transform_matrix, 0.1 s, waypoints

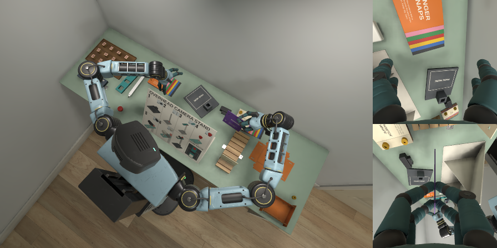R 508 -209 1011, -16 58 -80, -99 -6 15, 0, tips 19 -6 131, 19 7 131, -19 6 130, -19 -7 131. L 492 255 903, 32 -5 -95, 94 -7 33, 112, tips 19 76 125, 19 -76 125, -19 -76 125, -19 76 125. Base. Camera 96 -219 2009, 22 20 -95, 64 -77 -2
right matrix: -0.039 -0.987 -0.156 0.508 -0.812 -0.060 0.580 -0.209 -0.582 0.149 -0.799 1.011; gripper: 0.000; thumb: 0.019 -0.006 0.131; index: 0.019 0.007 0.131; middle: -0.019 0.006 0.130; ring: -0.019 -0.007 0.131
left matrix: 0.087 0.942 0.323 0.492 0.996 -0.075 -0.049 0.255 -0.022 0.326 -0.945 0.903; gripper: 0.112; thumb: 0.019 0.076 0.125; index: 0.019 -0.076 0.125; middle: -0.019 -0.076 0.125; ring: -0.019 0.076 0.125
base: 0.000 0.000 0.000

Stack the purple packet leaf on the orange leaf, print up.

right matrix: -0.236 -0.944 -0.231 0.515 -0.785 0.045 0.618 -0.158 -0.573 0.327 -0.751 1.010; thumb: 0.019 0.003 0.126; index: 0.019 -0.008 0.124; middle: -0.019 -0.007 0.123; ring: -0.019 0.006 0.124
left matrix: 0.178 0.872 0.455 0.488 0.983 -0.141 -0.114 0.183 -0.035 0.468 -0.883 0.942; thumb: 0.019 0.077 0.125; middle: -0.019 -0.075 0.126
